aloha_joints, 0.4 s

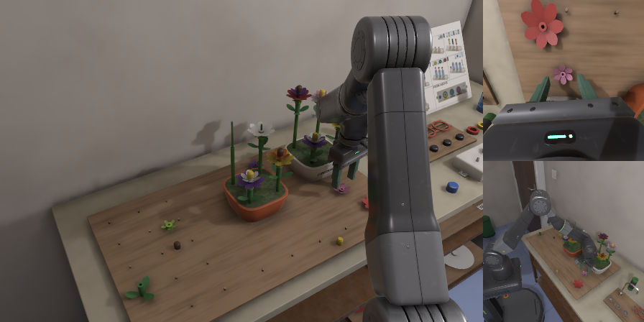R joints 8 51 76 0 53 -35, 610 -143 62, 0 0 -100, -45 89 0, 55. Torso joints 456. Base. Camera -200 301 794, 78 -15 -60, -19 -98 0
[0.140, 0.898, 1.318, 0.003, 0.924, -0.606, 0.50, 0.456, 0.000, 0.000, 0.000]

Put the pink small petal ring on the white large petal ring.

[0.139, 0.906, 1.317, 0.001, 0.915, -0.603, 0.50, 0.456, 0.000, 0.000, 0.000]
